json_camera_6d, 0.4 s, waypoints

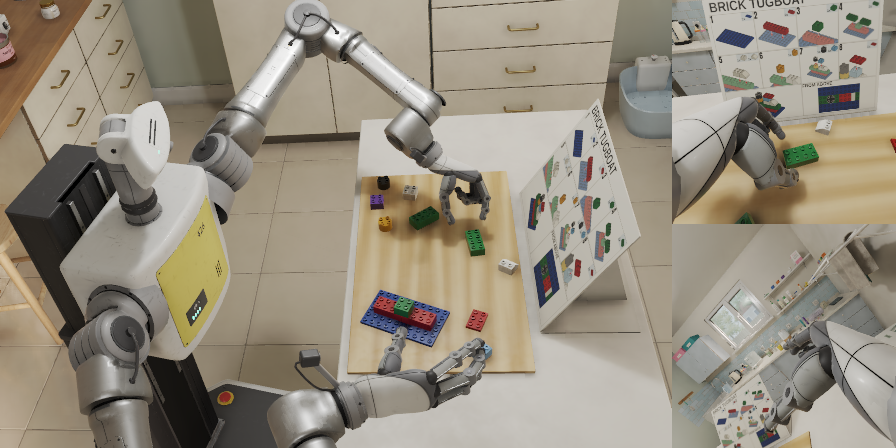R 146 168 1087, 52 -52 68, 84 16 -52, 104, tips 9 -10 133, 25 112 135, 7 113 135, -11 113 131. L 289 -17 1661, 15 96 23, -99 16 -2, 34, tips 13 -16 134, 16 -85 135, 7 -47 80, -11 -43 71. Camera 1216, -11 -73 -68
{"right": {"position": [0.146, 0.168, 1.087], "rotation": [-0.168, -0.840, -0.517, 0.837, 0.156, -0.525], "gripper": 0.104, "thumb": [0.009, -0.010, 0.133], "index": [0.025, 0.112, 0.135], "middle": [0.007, 0.113, 0.135], "ring": [-0.011, 0.113, 0.131]}, "left": {"position": [0.289, -0.017, 1.661], "rotation": [0.055, 0.226, -0.973, -0.987, 0.157, -0.019], "gripper": 0.034, "thumb": [0.013, -0.016, 0.134], "index": [0.016, -0.085, 0.135], "middle": [0.007, -0.047, 0.080], "ring": [-0.011, -0.043, 0.071]}}

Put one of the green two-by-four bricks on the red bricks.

{"right": {"position": [0.146, 0.167, 1.087], "rotation": [-0.169, -0.839, -0.516, 0.837, 0.155, -0.526], "gripper": 0.104, "thumb": [0.009, -0.010, 0.133], "index": [0.025, 0.112, 0.135], "middle": [0.007, 0.113, 0.135], "ring": [-0.011, 0.113, 0.131]}, "left": {"position": [0.301, -0.025, 1.673], "rotation": [0.009, 0.224, -0.975, -0.991, 0.132, 0.021], "gripper": 0.034, "thumb": [0.013, -0.016, 0.134], "index": [0.016, -0.085, 0.135], "middle": [0.007, -0.047, 0.079], "ring": [-0.011, -0.043, 0.071]}}
